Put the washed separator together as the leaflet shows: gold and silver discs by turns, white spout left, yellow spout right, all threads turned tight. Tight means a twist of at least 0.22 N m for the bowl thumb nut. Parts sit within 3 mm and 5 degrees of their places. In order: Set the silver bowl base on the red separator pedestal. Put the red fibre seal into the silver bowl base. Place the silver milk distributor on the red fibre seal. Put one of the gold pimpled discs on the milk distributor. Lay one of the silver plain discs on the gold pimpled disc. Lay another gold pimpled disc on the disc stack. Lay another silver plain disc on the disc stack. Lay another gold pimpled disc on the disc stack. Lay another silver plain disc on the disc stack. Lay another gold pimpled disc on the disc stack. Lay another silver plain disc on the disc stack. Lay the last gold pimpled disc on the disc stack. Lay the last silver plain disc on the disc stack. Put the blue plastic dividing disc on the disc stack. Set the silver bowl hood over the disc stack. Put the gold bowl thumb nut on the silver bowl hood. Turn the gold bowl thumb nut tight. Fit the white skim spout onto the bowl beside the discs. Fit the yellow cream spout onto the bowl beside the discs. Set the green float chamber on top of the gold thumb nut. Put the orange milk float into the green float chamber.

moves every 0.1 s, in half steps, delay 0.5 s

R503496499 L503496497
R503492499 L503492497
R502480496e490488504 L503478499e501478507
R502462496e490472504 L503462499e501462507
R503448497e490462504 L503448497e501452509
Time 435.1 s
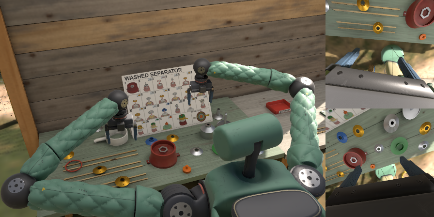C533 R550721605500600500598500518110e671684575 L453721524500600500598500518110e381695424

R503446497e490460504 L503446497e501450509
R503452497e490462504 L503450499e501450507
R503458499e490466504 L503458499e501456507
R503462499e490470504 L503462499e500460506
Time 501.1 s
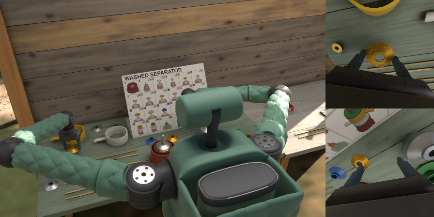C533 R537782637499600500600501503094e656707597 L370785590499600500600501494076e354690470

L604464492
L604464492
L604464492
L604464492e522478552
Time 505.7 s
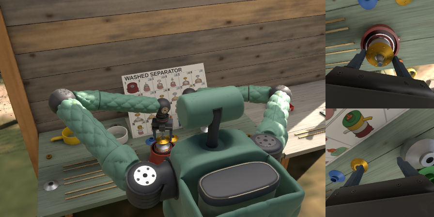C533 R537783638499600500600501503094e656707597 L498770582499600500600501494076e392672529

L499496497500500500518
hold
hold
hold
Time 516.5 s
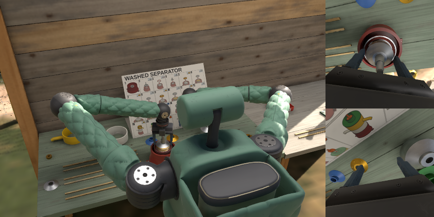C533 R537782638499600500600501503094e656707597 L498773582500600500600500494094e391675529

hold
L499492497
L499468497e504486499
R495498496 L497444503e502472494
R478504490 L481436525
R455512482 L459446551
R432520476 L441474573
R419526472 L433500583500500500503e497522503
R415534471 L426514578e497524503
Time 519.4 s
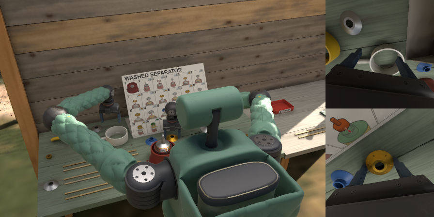C533 R512801630500600500600500503075e633716605 L410778644500600500600500494097e384691524

R494400468 L475526510
R489404458 L490514503
R487410447
R483418433
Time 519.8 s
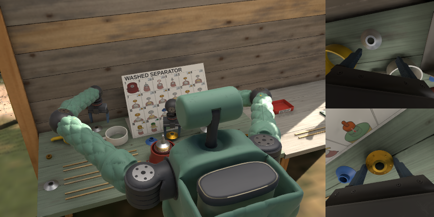C533 R511790629499600500600501503075e635710605 L391785653500600499600500494097e388698530

R480426423e475472506
R478440418e470472507
R475450413
R474458409
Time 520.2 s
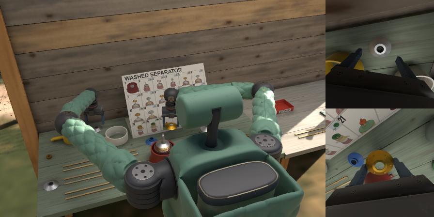C533 R509770622499600500600501503075e635701605 L386790656500600500600500494097e390701532

R475464407
R477476414
R481490426
R487510447
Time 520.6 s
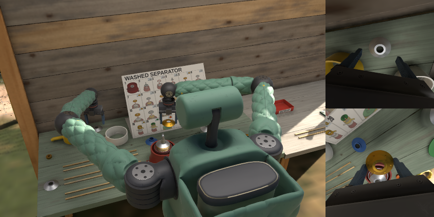C533 R505755606499600501600500503075e631694606 L386789656500600500600500494097e390702532

R491526465
R497530484
R501526492 L503496499
R503514497e497508501
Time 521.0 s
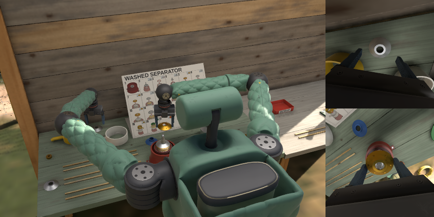C533 R499749586500600501600500503075e623691607 L386789656500600500600500494097e390702532

Re497506501
R503496499
hold
hold
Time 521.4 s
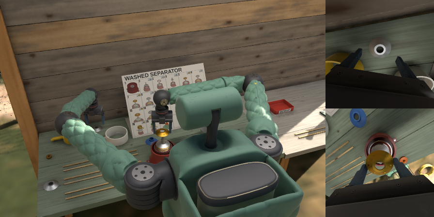C533 R498755581500600500600500503075e621695608 L386790656500600500600500494097e390702532

hold
hold
hold
R504496499
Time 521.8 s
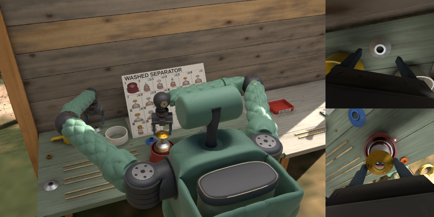C533 R498756581500600500600500503075e621694608 L386789656500600500600500494097e390701532

R506498500
hold
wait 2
R501508496
R501522496
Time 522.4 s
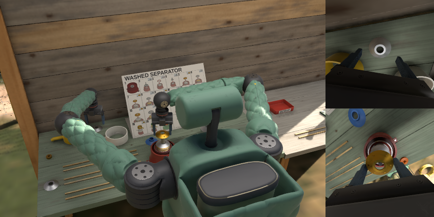C533 R498756581500600500600500503075e621694608 L386790656500600500600500494097e390701532

R503534497
R503540499
R503544499
R503542499
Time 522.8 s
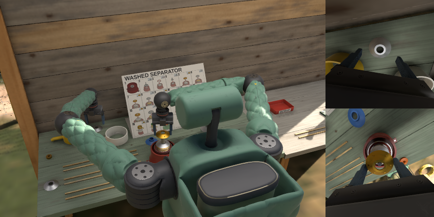C533 R498758581500600500600500503075e621695608 L386790656500600500600500494097e390701532

R503534499
R501526496
R501514496
R503502499
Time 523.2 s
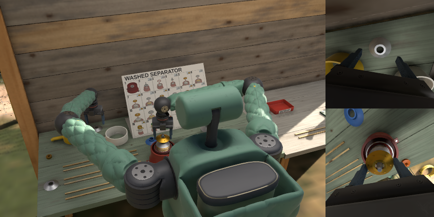C533 R498766581500600500600500503075e621700608 L386790656500600500600500494097e390701532

hold
hold
hold
R503498499500500500519 L503514503
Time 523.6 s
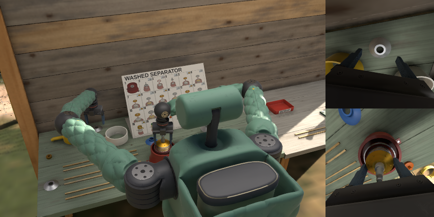C533 R498772581500600500600500503075e621704608 L386790656500600500600500494097e390701532

L504532506
L503542503
L500540500
R501496498 L501532498
R501490496e497494501 L503522497
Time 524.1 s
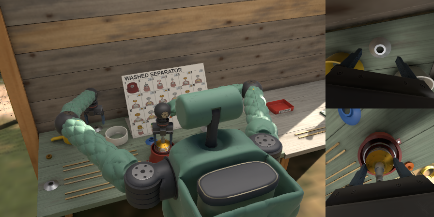C533 R498772581500600500600500503076e621704608 L386791657500600500600500494097e391702532

R501468496 L503508497
R504438499 L503500499502500501469
R514414503
R528404510500502500500
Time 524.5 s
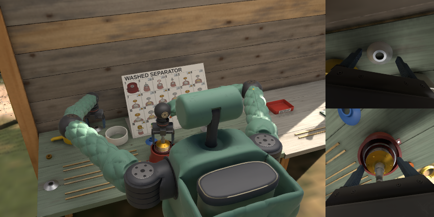C533 R498772581500600500600500503094e621704608 L386800657500600500600500494097e393708534

R559418520 L504500499499500502500
R585444529500504500503
R605478534e605498471
R608502537500502500500e609508466 Le524516521
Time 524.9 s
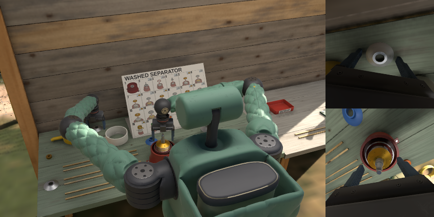C533 R499761581500600500600500503094e622697608 L386801657500600500600500494097e393709534

R606520537500502500500e609518461
R602530535500504500500e601528459 L501498496
R602534535e596530455 L502476494
R601534533501502498500e590526453 L507450492
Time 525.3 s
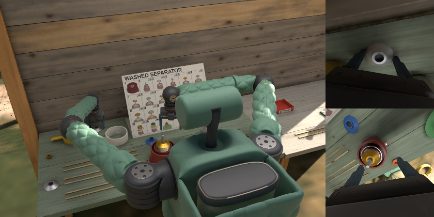C533 R515749587499600500600501501097e640692603 L387801657499600500600501493077e394709535

R601534533501504498500e587524450 L523422483
R601534533e580522447 L543414468
R601534533500502500500 L560418455
R599534532500502500500 L573432447
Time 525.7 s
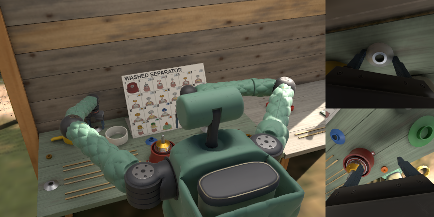C533 R537755595499600500600501499097e664696593 L387800657499600500600501494077e393707534

R598534534500504500500 L581444443e484466480
R600536537e561510447 L584454440e487470483
R600534536501502498500 L587460439e491472484
R600534535501504498500 L590464436e492478487
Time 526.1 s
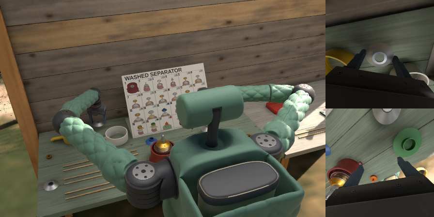C533 R559763602499600500600501497097e684700580 L395784652499600501600501494077e386696527

R599536532 L590466436e495480490
R600534535 L590466436e498480493
R602534535501502498500 L592464437499500497500e501478496
R600534535500504500500 L590466436e503482499
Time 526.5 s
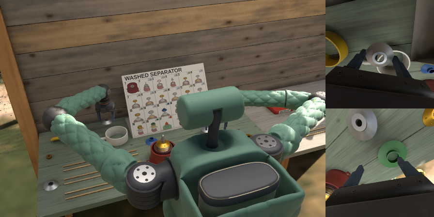C533 R583772611499600500600501495097e699702566 L416773638499600501600502494077e380686520

R596534533502504501500 L587466437e507482505
R596534533503504499500 L590468436e508486507
R589530529 L590466436e510482508
R576524524501502498500 L590466436e516478514
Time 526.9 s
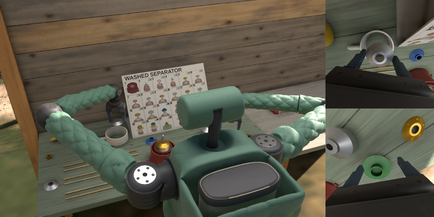C533 R605780619499600500600501493097e710704553 L435766625499600501600501494077e378680515

R557518518 L590466436
R538510513 L587466437
R519502507 L587468437e524480523
R504498501 L589468438e529476527
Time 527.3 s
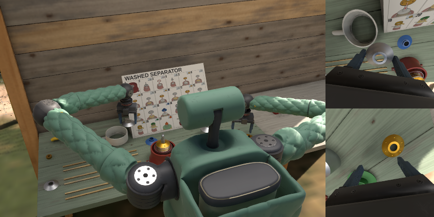C533 R625788626499600500600501491097e716704543 L454759612499600501600501494077e378674514

L590470436e532480530
L587478437e533486533
L584486442e534488535
L571496448e533494535
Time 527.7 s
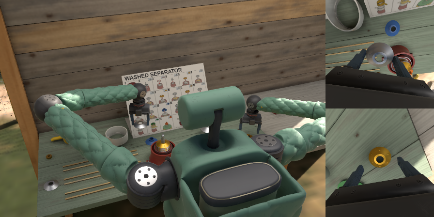C533 R632790629500600500600500490097e718704540 L473752599499600500600501494077e381669515

R499496497 L554514459e529506533
L535528472e523518531
L519532483e515520524
L504526495
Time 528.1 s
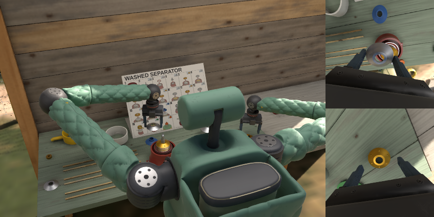C533 R632791629500600500600500490097e718705540 L491749587499600500600501494077e387663520

L499514497
hold
hold
L499498497
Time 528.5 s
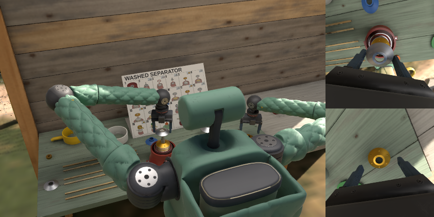C533 R632791629500600500600500490097e718704540 L498754582499600500600501494077e391664525

hold
hold
hold
hold
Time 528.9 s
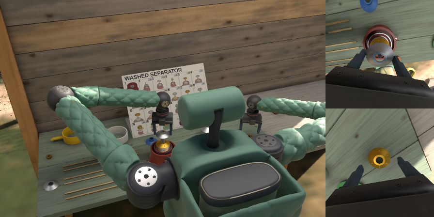C533 R632791629500600500600500490097e718705540 L498756582500600500600500494077e391665525

hold
R497494497
hold
R497496497
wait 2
L499508496
